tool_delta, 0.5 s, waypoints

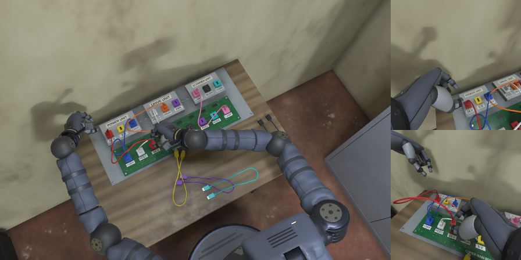R -118 1350 457, -46 86 -21, -47 -4 88, 3, tips 15 35 124, 16 60 125, 7 45 63, -10 43 56, -22 42 51. L -339 1292 502, 41 88 23, 48 0 -88, 14, tips 15 -27 124, 15 -67 125, 7 -44 74, -10 -40 66, -21 -39 60. Base. Camera 1489, 2 94 35, 100 -3 0

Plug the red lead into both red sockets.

R497513508498497499497t504532485i507467483m500500500r500499500l500500500 L511586478499506501499t500500500i500500500m500501499r500500500l500500500 B500500500
